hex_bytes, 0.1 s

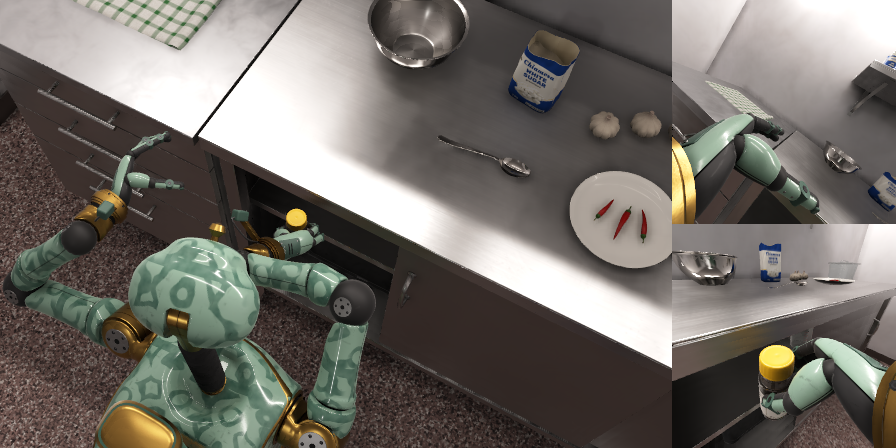R -46 1276 651, -4 74 67, 100 0 6, 36, tips 13 15 105, 18 63 105, 3 63 105. L -259 1107 695, 94 10 33, 32 8 -94, 81, tips 13 10 103, 18 -89 104, 3 -89 105. Camera 2114, 2 89 46, 100 -2 0

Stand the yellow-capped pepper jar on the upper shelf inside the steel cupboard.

7B0800853800800800BDD80080080080080080080080080079480580E800800800000800800800800800800800800800
